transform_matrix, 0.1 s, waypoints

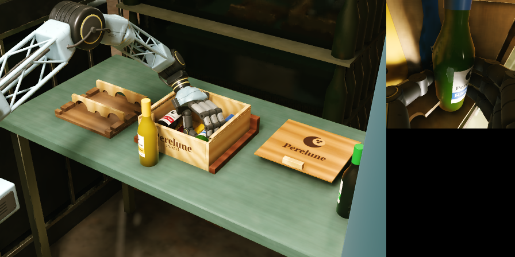R 816 -297 945, -34 -70 -63, -5 -65 76, 60, tips 0 -41 175, 30 41 178, 0 42 179, -30 41 179. Base. Camera -517 -1005 1943, 73 42 -54, 49 -87 0
matrix: 0.941 -0.053 -0.336 0.816 -0.288 -0.650 -0.703 -0.297 -0.181 0.758 -0.627 0.945; gripper: 0.060; thumb: 0.000 -0.041 0.175; index: 0.030 0.041 0.178; middle: 0.000 0.042 0.179; ring: -0.030 0.041 0.179
base: 0.000 0.000 0.000

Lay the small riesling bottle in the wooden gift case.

matrix: 0.943 -0.053 -0.328 0.816 -0.280 -0.656 -0.701 -0.296 -0.178 0.753 -0.634 0.944; gripper: 0.070; thumb: 0.000 -0.048 0.175; index: 0.030 0.045 0.177; middle: 0.000 0.045 0.178; ring: -0.030 0.045 0.178
base: -0.001 0.000 0.000
